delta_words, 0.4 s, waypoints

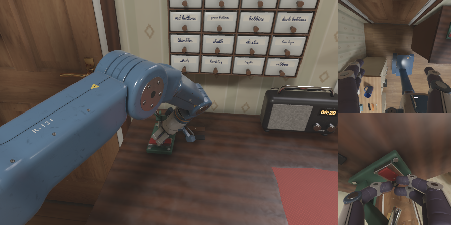R -41 568 665, -46 84 29, -62 -7 -78, 3, tips 0 -12 129, 12 10 131, -12 5 129. L -634 97 621, 0 100 0, 99 0 -14, 126, tips 0 75 145, 12 -74 147, -12 -74 147. Camera 1478, -1 57 82, 100 2 0

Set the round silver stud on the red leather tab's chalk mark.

R left 4 away 5 tipaway 1 cw 1 close 3t500503498i500495497m500500500 L right 0 tipaway 0
